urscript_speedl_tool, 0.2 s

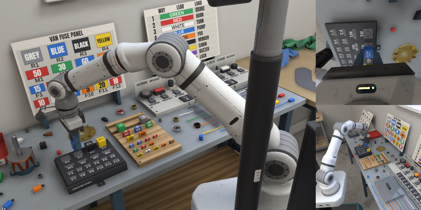R -319 640 853, 1 100 -1, -56 1 83, 27. Camera 725, -3 50 86, 100 5 0

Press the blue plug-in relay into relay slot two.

speedl(in_tool([0.003, -0.002, 0.030, 0.01, -0.01, 0.13]), a=5)
rq_move(255)
